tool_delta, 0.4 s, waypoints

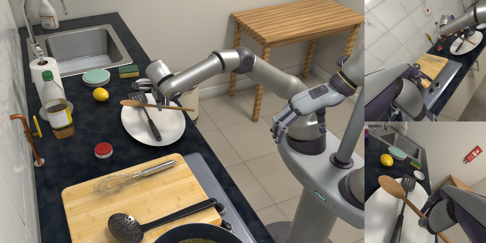R -93 806 1091, 1 100 0, 1 0 100, 6, tips 17 40 137, 24 64 138, 6 62 138, -12 59 134. L 299 591 688, 0 100 0, 100 0 6, 106, tips 17 12 136, 28 -115 137, 5 -116 138, -18 -116 134. Camera 1810, -1 63 78, 100 1 0

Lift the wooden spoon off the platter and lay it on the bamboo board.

R468467405498501488494t501521492i499487495m500494497r500498499 L500500500
